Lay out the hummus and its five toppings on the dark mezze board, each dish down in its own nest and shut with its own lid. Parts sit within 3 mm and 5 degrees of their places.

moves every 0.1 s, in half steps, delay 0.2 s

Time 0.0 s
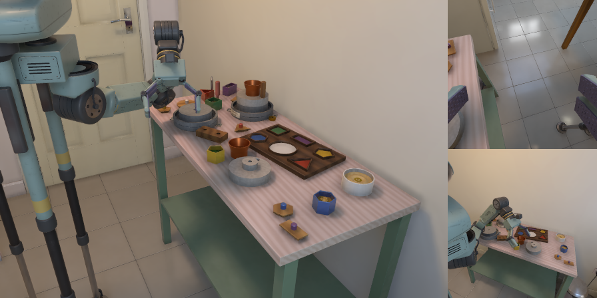C529 R470604485512570430402498482120e444627587

hold
B500498500
B501492500
B502484500
B503476500
B504469500
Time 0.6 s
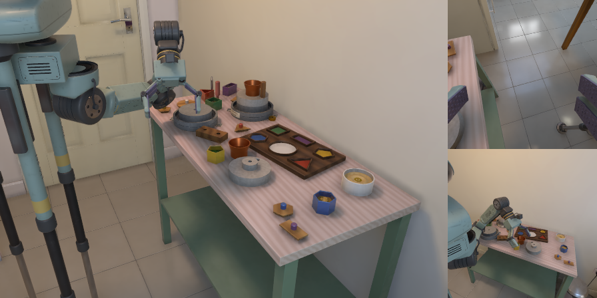C529 R471603483512570429402498482120e444627586

B505464500
B505461501
B505460501
B505461500
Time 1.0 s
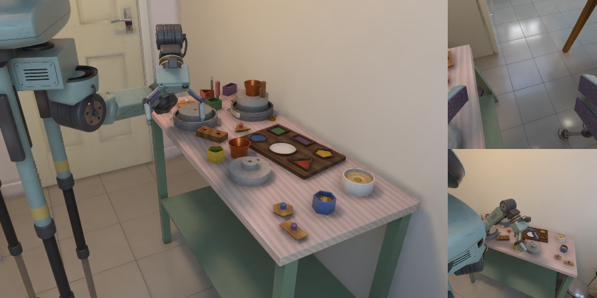C529 R474603470512570429402498482120e447627574

B505463500
B505468500
B504473500
B503481500
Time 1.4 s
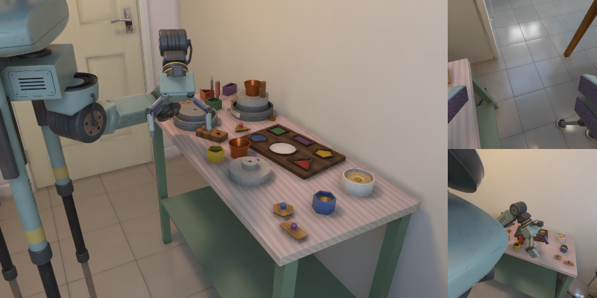C529 R479604455512570430402498482120e452627558

B501489500
hold
hold
hold
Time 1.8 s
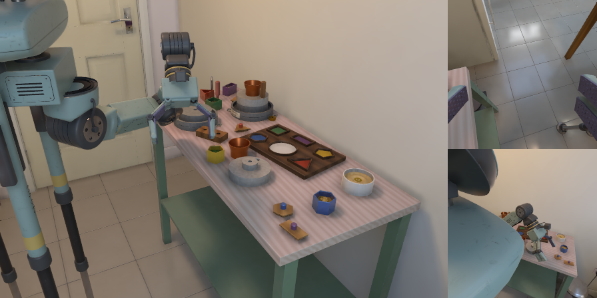C529 R481604448512570430402498482120e454627550

hold
hold
R514502503500500500488
R531506510500498500500
R557510518502490501500
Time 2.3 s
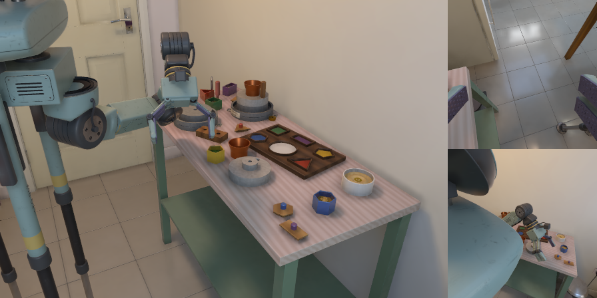C529 R481604448512570430402498482120e454627550

R579514524504482501500
R594516528506472502500
R596516529508466501500
R595516530508462501500
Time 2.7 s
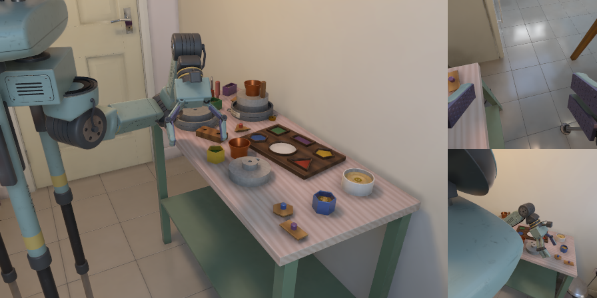C529 R491605451516571431403498476108e454628549

R597516531508460501500
R596516529507460503500
R596516529507460503500
R597516531507460503500e520472493
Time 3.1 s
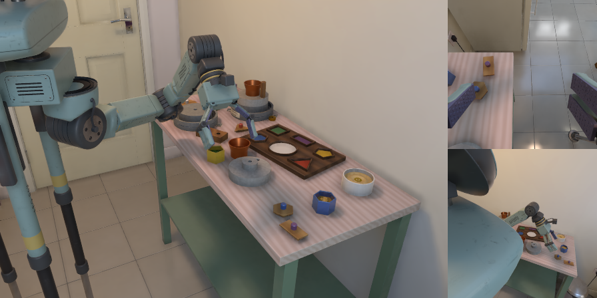C529 R511609457531575441412498452108e455623550

R595516530507460503500e527472487
R596516529507460505500
R594516528507462505500
R598516529505460504500
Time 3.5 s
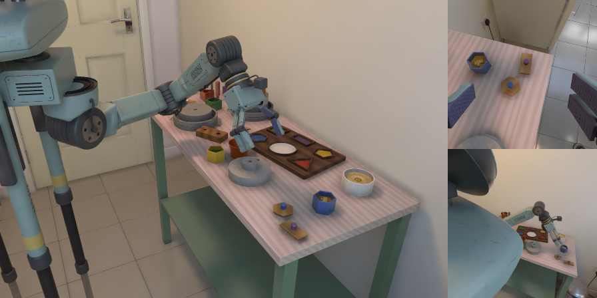C529 R529612463541578453426499432108e459617548

R594516530505462504500
R595516530504460506500
R594516530504460506500
R594516528504462506500
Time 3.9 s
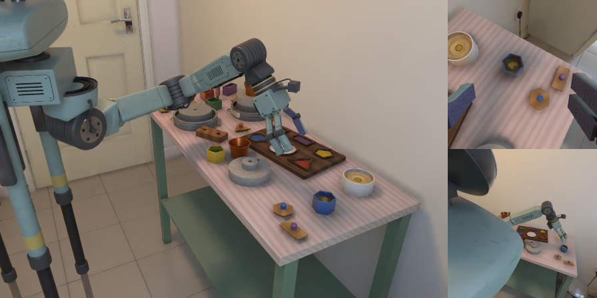C529 R551616469549582471450499413108e466610544

R594514528504462506500
R596516529504460506500e549478446
R594516530502460505500e548482441
R592518529502462507500
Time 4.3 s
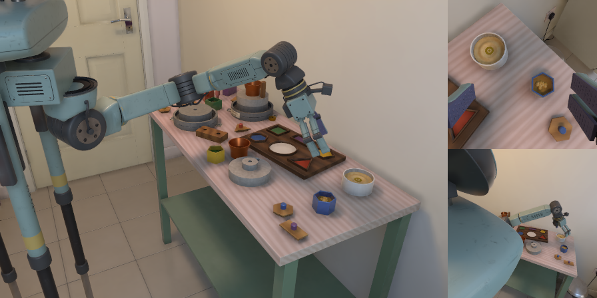C529 R571619476550585487476499403108e476604536

R592518527502464505500
R593524525500468504500
R585528524501476503500
R563528520500486500500
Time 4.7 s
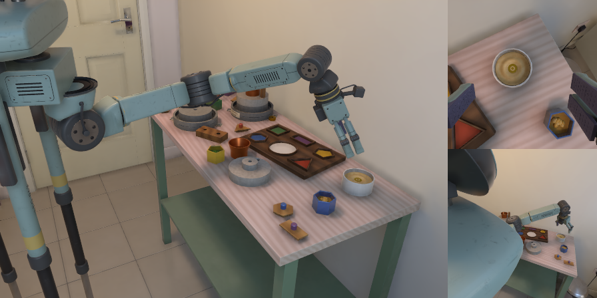C529 R590623482547588501503500400108e486599521

R535524509501494498500
R514514503
hold
hold
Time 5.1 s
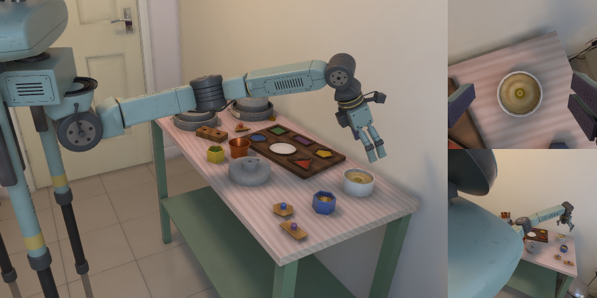C529 R603628486544589506514500401108e493598509

hold
R497514501
R495530502
R492552503
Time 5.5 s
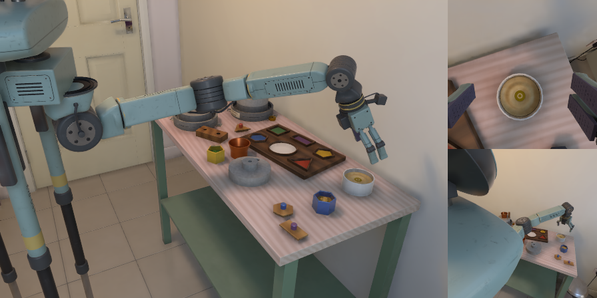C529 R604629486545589507514500401108e493598508

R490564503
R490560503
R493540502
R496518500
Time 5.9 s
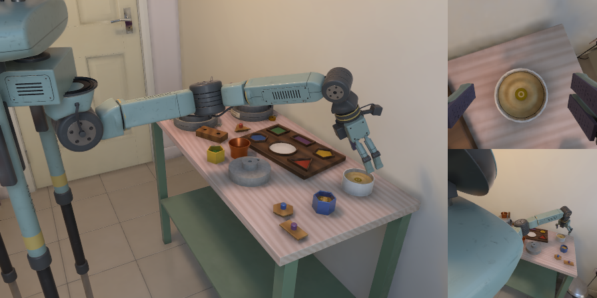C529 R602639486545589507514500401108e492604512

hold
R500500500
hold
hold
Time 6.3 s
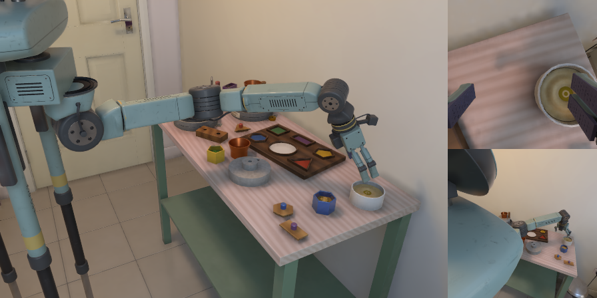C529 R601644487545589507514500401108e491607514

hold
R502500490500502500500
R502500477
R504500456500506500500
R506504440500512500500
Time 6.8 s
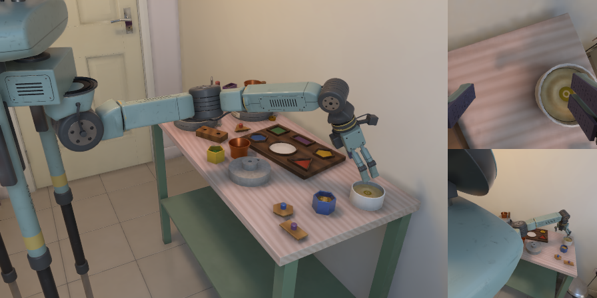C529 R601644486545589506514500401108e491607514

R507516432500514500500
R505530438499512502500
R504540461
R501544487500502500492
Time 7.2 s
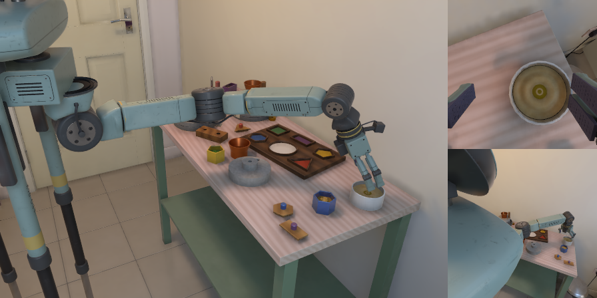C529 R602645475546589503507500400108e493607509

R500536500
R500524500
R500510500
hold
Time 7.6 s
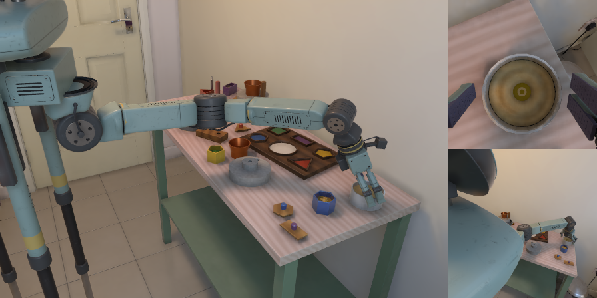C529 R603654470545589502504500400104e494611507

hold
R500500500500500500481
hold
hold
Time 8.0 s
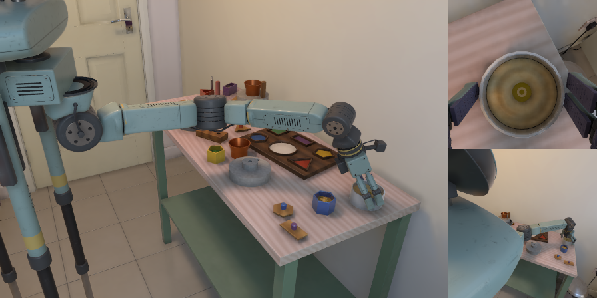C529 R603655470545589502504500400100e494612507

hold
hold
hold
hold
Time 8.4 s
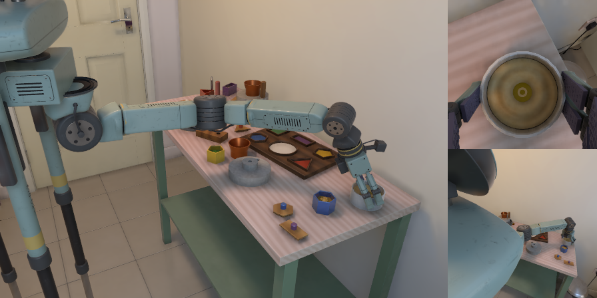C529 R603655470545589502504500400088e494612507

R500500500500500500490
hold
hold
hold
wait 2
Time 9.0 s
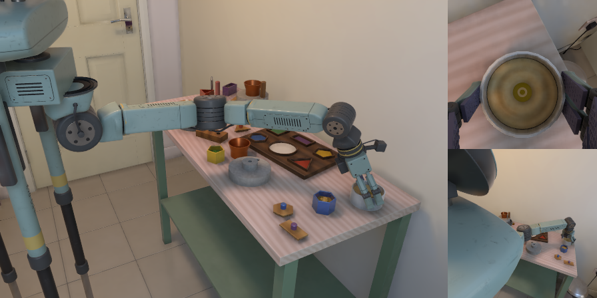C529 R603655470545589502504500400088e494612507

hold
hold
R500486500
R499470502
R491442513
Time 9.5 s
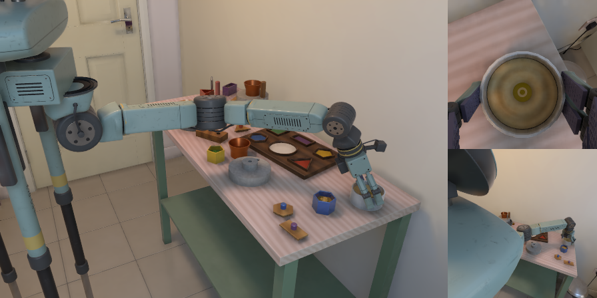C529 R603655470545589502504500400088e494612507

R478424528e486474531
R460426553500498500500e475480559
R446446573500496500500e464490576
R437468585500496500500
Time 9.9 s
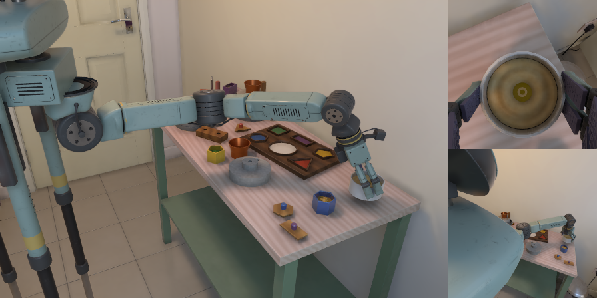C529 R601645473545589502504500400088e493608510

R434484588
R433494590499496502500
R432498592
R431498591499496502500
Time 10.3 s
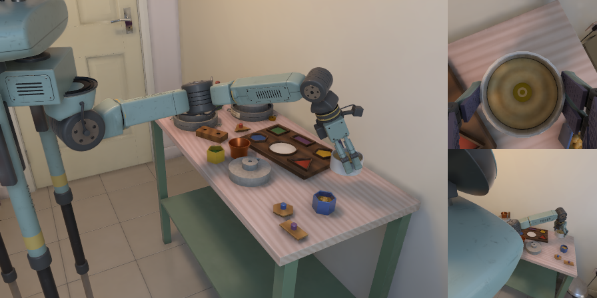C529 R589638489546589503506500400088e483607527

R431498589500496500500
R430500593500496500500
R432500592
R432502592499496502500e426520548
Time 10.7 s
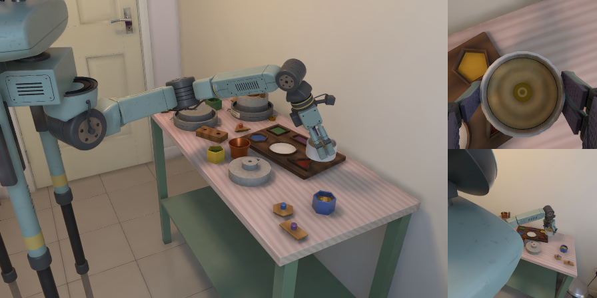C529 R575637508545589504509500400088e469610542

R434508588e428524541
R439520581500496500500
R447526570
R465530546
